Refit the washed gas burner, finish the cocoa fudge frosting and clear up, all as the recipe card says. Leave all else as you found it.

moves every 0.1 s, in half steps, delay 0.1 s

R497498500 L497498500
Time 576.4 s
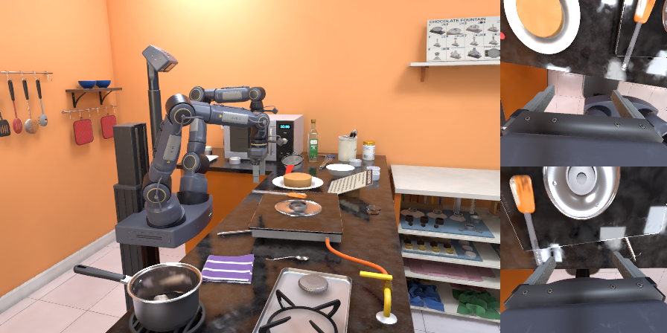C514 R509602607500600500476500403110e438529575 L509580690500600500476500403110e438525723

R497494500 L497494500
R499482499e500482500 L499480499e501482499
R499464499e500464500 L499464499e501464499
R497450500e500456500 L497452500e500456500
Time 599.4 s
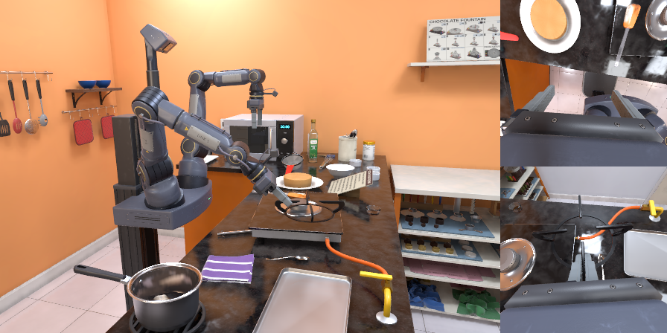C514 R531602534570571497496500400005e421522542 L509560690500600500476500403110e438505723

R507510612500464500500
R507510612500464500500
R507512614500462497500
R507510614501462499500e533536476
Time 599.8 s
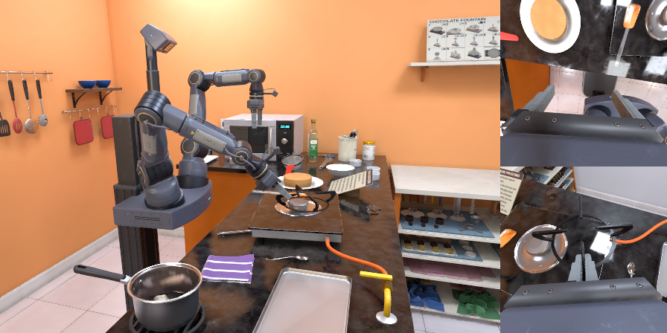C514 R533604558568571516523500403005e425525539 L509560690500600500476500403110e438505723

R505510607501464499500e539536478
R503508600501466499500
R503506581501472499500
R502502551500482497500
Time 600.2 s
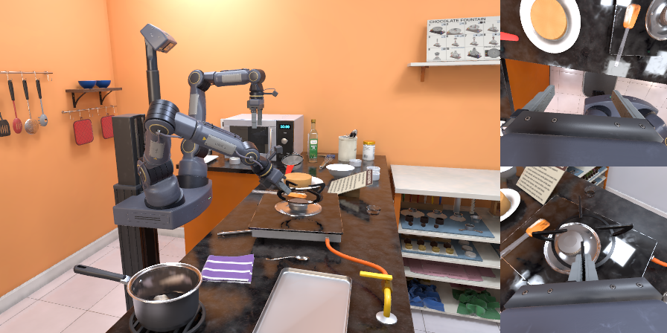C514 R535607581561571534549500413005e433532535 L509560690500600500476500403110e438505723

R500500524
hold
R497498500
hold
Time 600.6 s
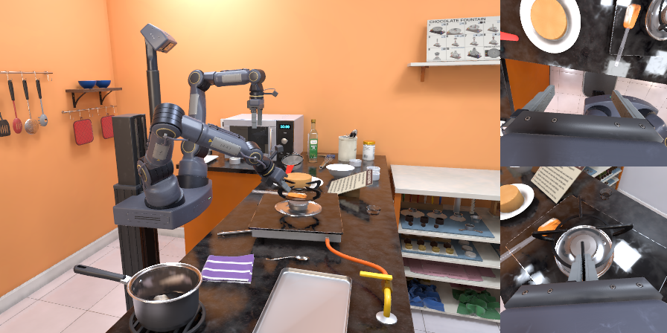C514 R535608588559571539556499417005e436534535 L509560690500600500476500403110e438505723

R497498500501500499500
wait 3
R499496501501500499500
R497498500
R499498499
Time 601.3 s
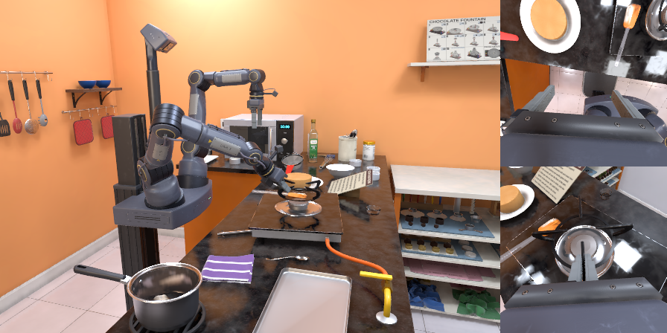C514 R535608588559571539556500417005e436534535 L509560690500600500476500403110e438505723

hold
hold
hold
R496512502
R494528500
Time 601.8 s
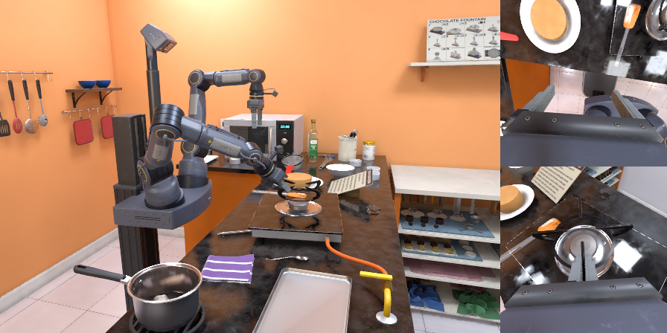C514 R535608587559571539556500417005e436534534 L509560690500600500476500403110e438505723

R493546499
R493554499
R493546499
R494528500
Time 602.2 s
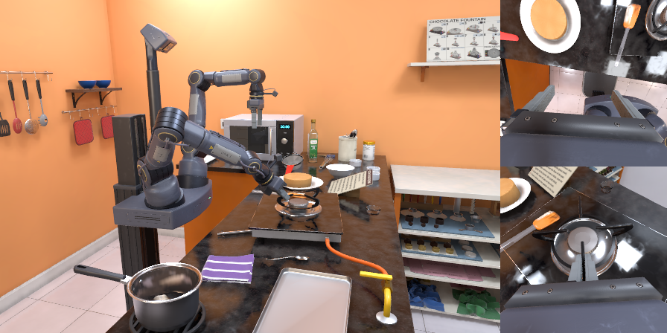C514 R534617587559570539556500417005e439537534 L509560690500600500476500403110e438505723

R497510500499498499500
hold
R500498500500500500500
R499498501
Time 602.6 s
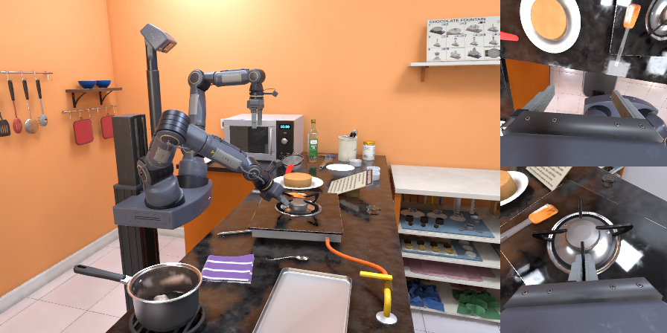C514 R534621587559571539556499417005e440539533 L509560690500600500476500403110e438505723

hold
R499498501500500500540
R497498500500500500540
R497498500500500500540
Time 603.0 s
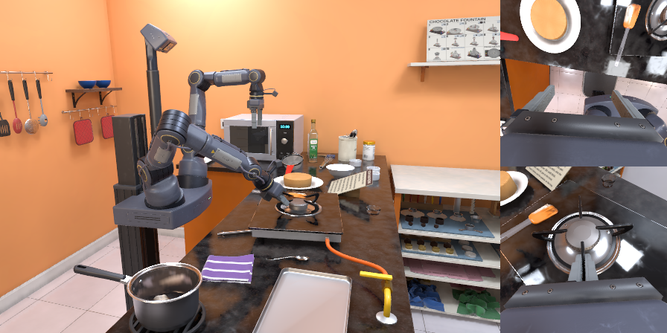C514 R534621587559571539556500417005e440538534 L509560690500600500476500403110e438505723

R497498500500500500540
R499498501500500500529
hold
hold
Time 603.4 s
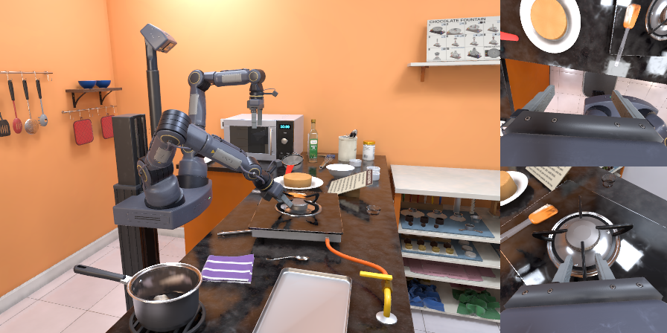C514 R534621587558571539556500417049e440538533 L509560690500600500476500403110e438505723

hold
R497496500
R494484497
R490468493
R484446488499500499500
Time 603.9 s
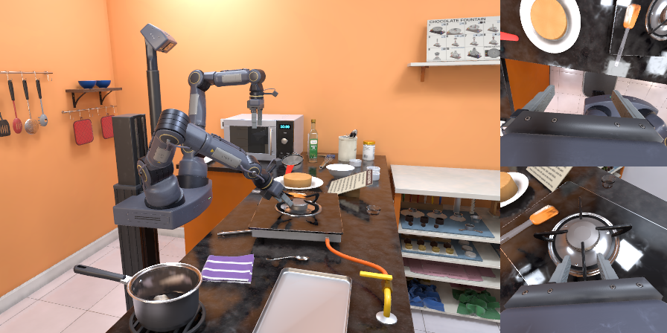C514 R533619587558571539556500417050e440538533 L509560690500600500476500403110e438505723

R475436480496502499500
R460442464489506501500
R447458449480508501500
R434472432473510500500
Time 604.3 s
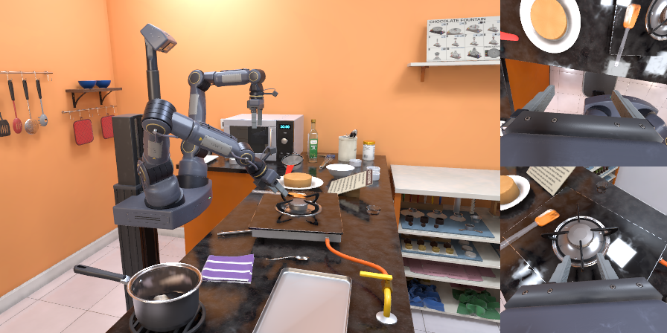C514 R527608581559573533554495416050e429531535 L509560690500600500476500403110e438505723

R425480422470512500500
R424484417470514500500
R424484420469514502500
R422482419467514500500
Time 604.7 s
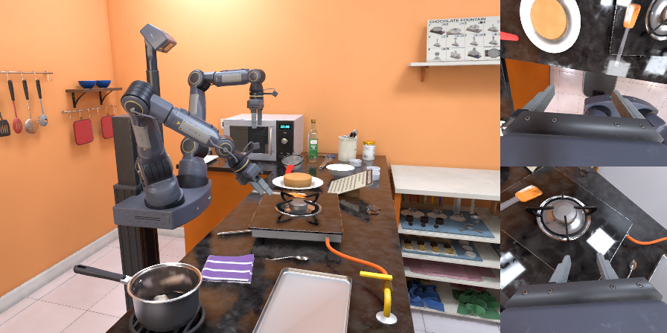C514 R512604564562578511546477414050e412517546 L509560690500600500476500403110e438505723

R424482420467514500500
R430484426472512501500
R439486436476510500500
R439486434475510501500
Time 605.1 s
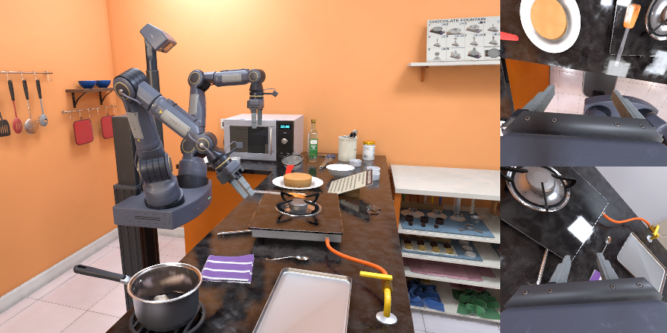C514 R497600548561578488538458418050e401506564 L509560690500600500476500403110e438505722

R431482427472512501500
R423482422470514500500
R420486419467514500500
R420492419467514500500
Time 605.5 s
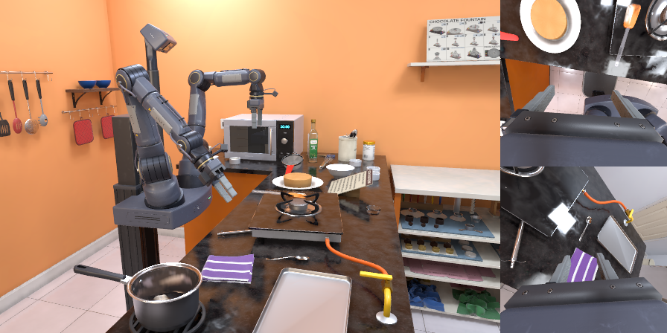C514 R482597533559574467531442425050e398502580 L509560690500600500476500403110e438505722

R419496416467514500500
R421500420469514502500
R421506420469514502500
R418512418467514500500
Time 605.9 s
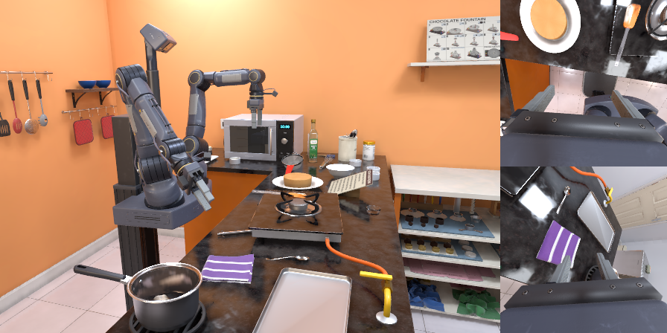C514 R466597515554564445524426437050e396502584 L509560690500600500476500403110e438505722

R420514419467514500500
R418516420469514502500
R420516422469514502500
R420516422467514500500
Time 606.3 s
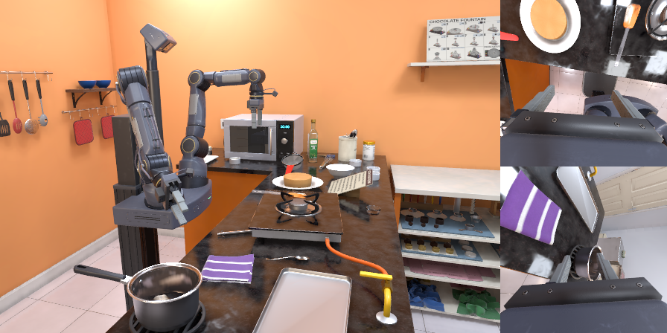C514 R449600498548549427519413454050e399503575 L509560690500600500476500403110e438505722

R420516422467516500500
R420514422467516500500
R423514424467514500500
R423514427467514500500
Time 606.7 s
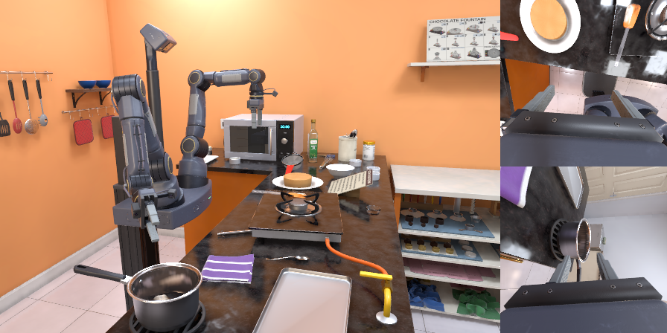C514 R432604481539530413516405474050e401510557 L509560690500600500476500403110e438505722

R424512429470514500500
R430510437473512500500
R450508454479508500500
R472504474487506499500
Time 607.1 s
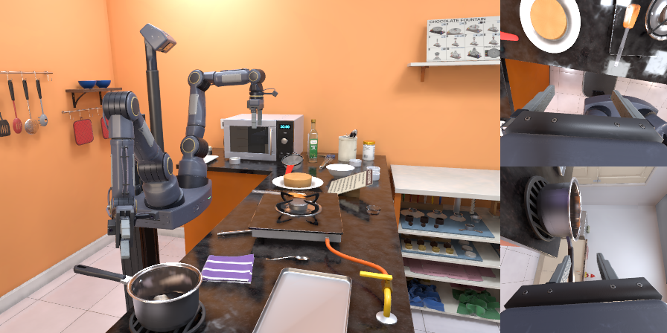C514 R417607467531511406515401493050e400522540 L509560689500600500476500403110e438505722

R487500491
hold
hold
hold
hold
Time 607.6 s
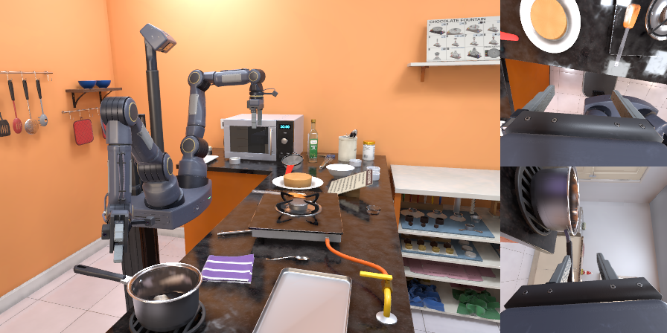C514 R415607464529508405514401496050e399526536 L509560690500600500476500403110e438505722

hold
R500508492499500501503
R500522479
R502536462
R505544450500498500500
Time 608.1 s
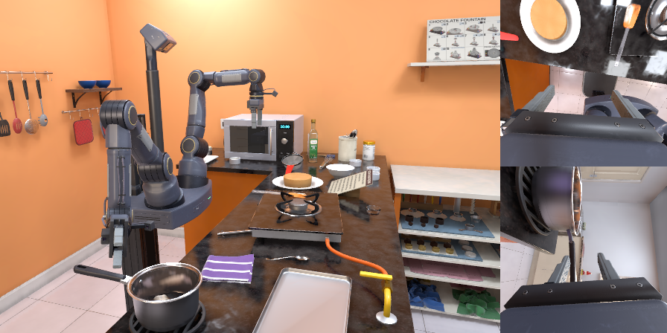C514 R415610461529508405515401497053e399529534 L509560690500600500476500403110e438505722

R507538450
R508524459
R510510463
R511504464
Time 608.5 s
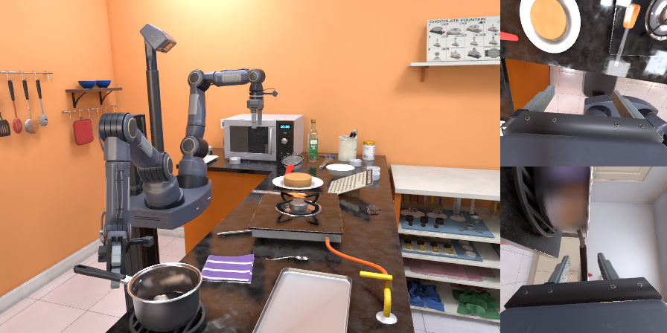C514 R416618451530507405515401497053e400537527 L509560689500600500476500403110e438505722

R508500470
R507500477
R504498487
hold
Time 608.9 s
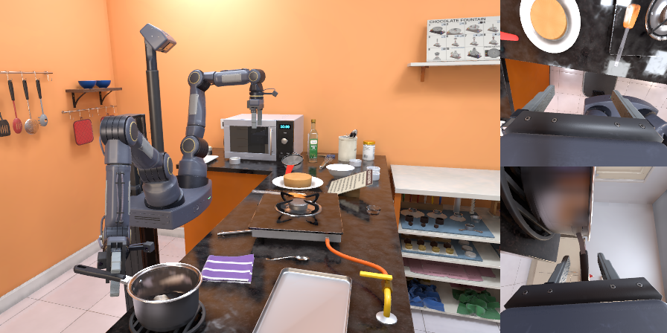C514 R419618444530507405515401497053e401540525 L509560689500600500476500403110e438505722

hold
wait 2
R499496501499500499460
R499496501499500499460
R499498501500500500460
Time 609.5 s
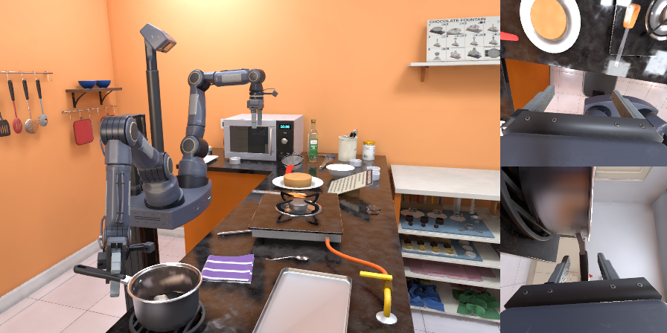C514 R419618444530507405514401497053e401540525 L509560689500600500476500403110e438505722

hold
hold
R500498503500500500460
R500498503500500500471
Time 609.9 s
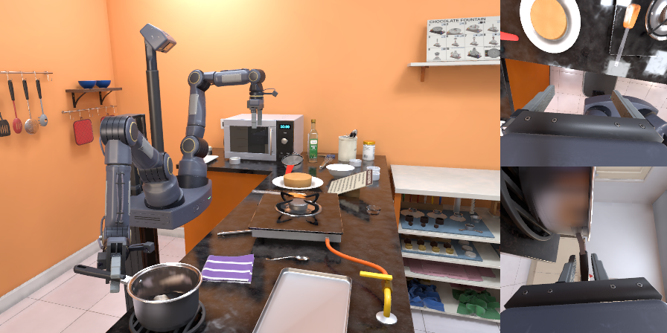C514 R419618444530507405515401497021e401540525 L509560689500600500476500403110e438505722

hold
hold
hold
R499498501
R501486501
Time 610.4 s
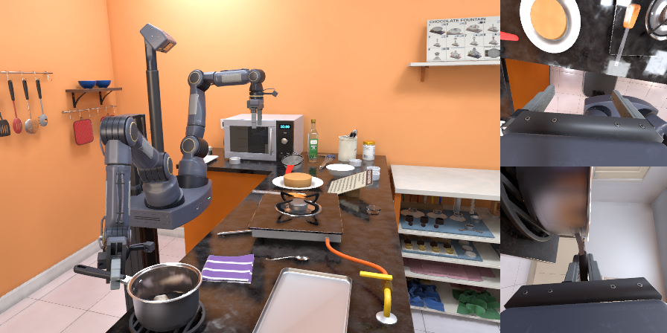C514 R419618444530507405513401497014e401540525 L509560690500600500476500403110e438505722

R503468503
R506444508499498501500
R512430516497494494500
R533440535498488493500
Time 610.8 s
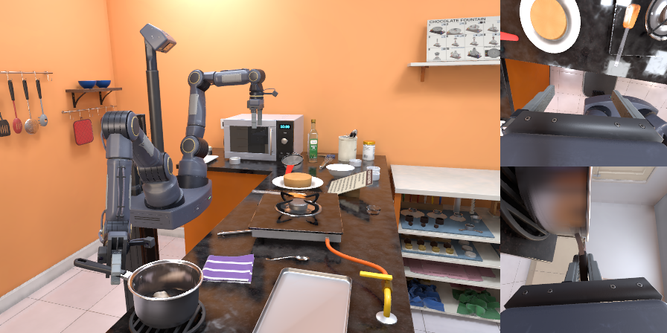C514 R419613444530509405517402496014e402534528 L509560689500600500476500403110e438505722

R556458554497480494500
R576474569497474494500
R580480575498472496500
R586482581498472496500
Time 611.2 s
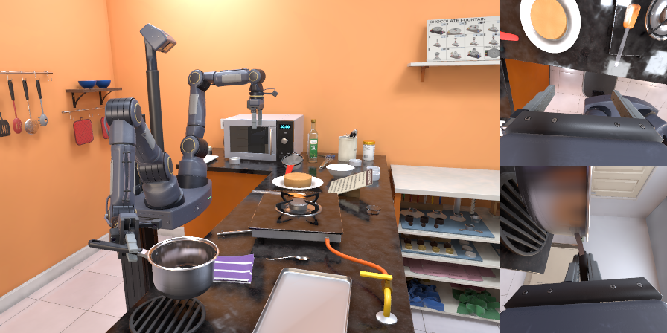C514 R430604454543508410516401499014e403526535 L509560689500600500476500403110e438505722

R586482581498472496500
R586482581500470494500
R583484578500470494500
R583482578498472496500
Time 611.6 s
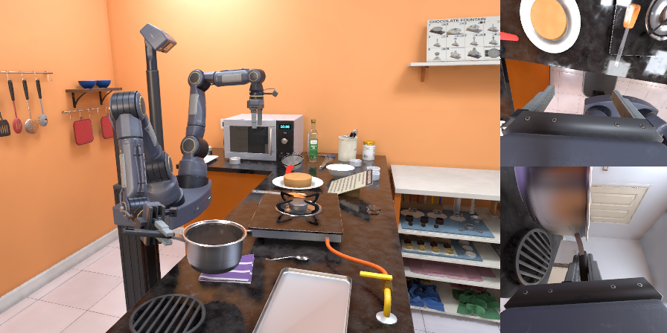C514 R449602471561508422517401502014e405522539 L509560689500600500476500403110e438505722

R582482580500472497500e505494513
R582482582501470496500e502492510
R582484582501470496500e507496507
R582484582501470496500
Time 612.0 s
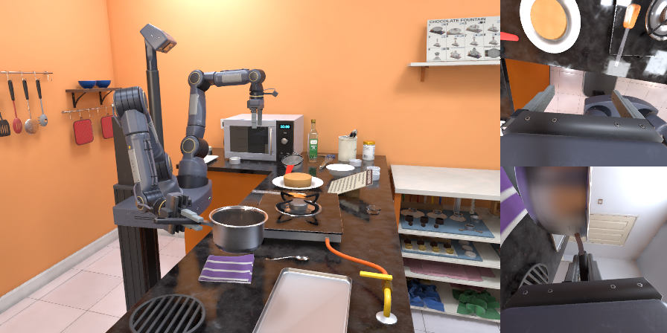C514 R467599488577508436516401506014e406519543 L509560690500600500476500403110e438505722

R582484582501472496500
R582482582501470496500
R580482581503470494500
R579482583503470494500
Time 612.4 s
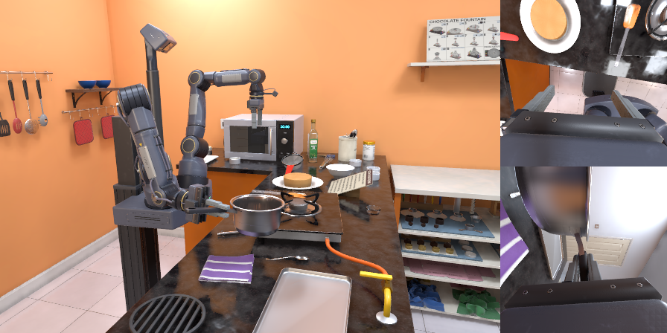C514 R485596505589508454514402510014e409518544 L509560690500600500476500403110e438505722

R579484585503470497500
R578484581503472497500
R578484581503472497500
R578484581503472497500
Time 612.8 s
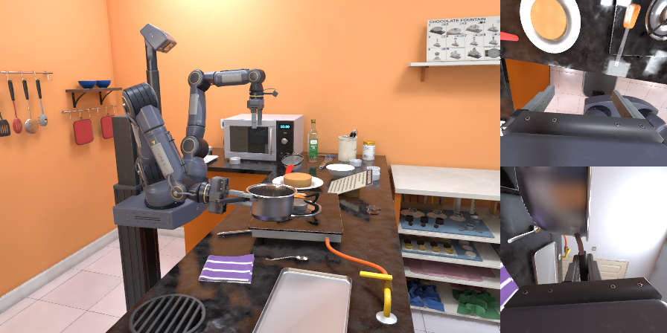C514 R502594522596508475512401512014e414518545 L509560690500600500476500403110e438505723

R575484581503470497500
R578482584503470497500e529518486
R576484583504470498500
R575484581506472497500
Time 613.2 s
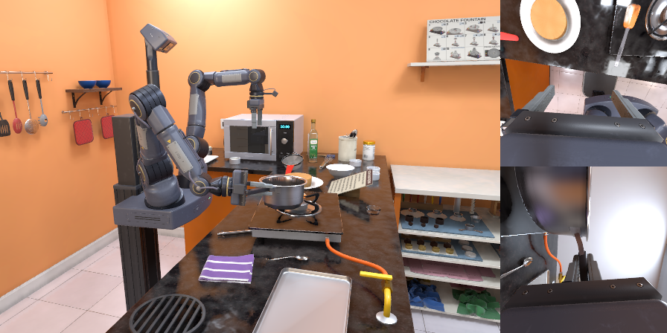C514 R519591540600508496509402515014e420520543 L509560690500600500476500403110e438505723

R575484581506470497500
R573484580503472497500
R569482576503474497500
R552486558504480498500
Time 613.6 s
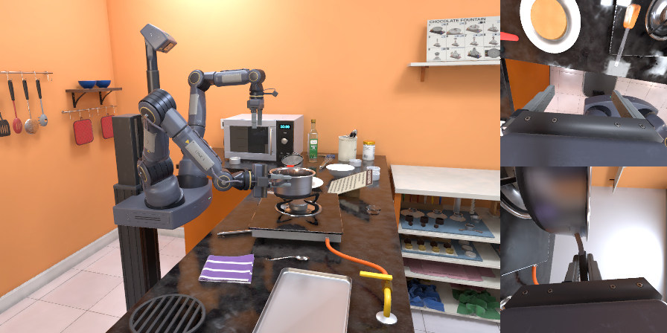C514 R536589557598508518506401516014e428524541 L509560690500600500476500403110e438505723

R532490537506486500500
R512494516
R503494506504498498500
hold
